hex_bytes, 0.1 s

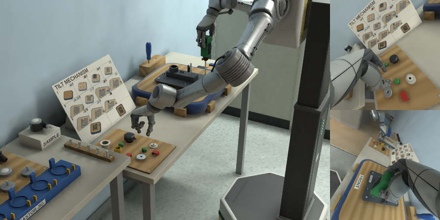R 208 851 2281, 1 100 -1, -69 0 -72, 35, tips 15 25 133, 26 76 135, 7 77 135, -11 47 60. L -95 1015 1686, 0 100 0, 88 0 -48, 15, tips 15 -29 134, 16 -72 135, 7 -47 80, -11 -43 71. Base. Camera 1116, 0 48 88, 100 0 0

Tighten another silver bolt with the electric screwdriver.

7CA81078D7FA80A80FCEB800800800800800800800800800800800800800800800800800800DB1800800800800800800800800800800800800800800800
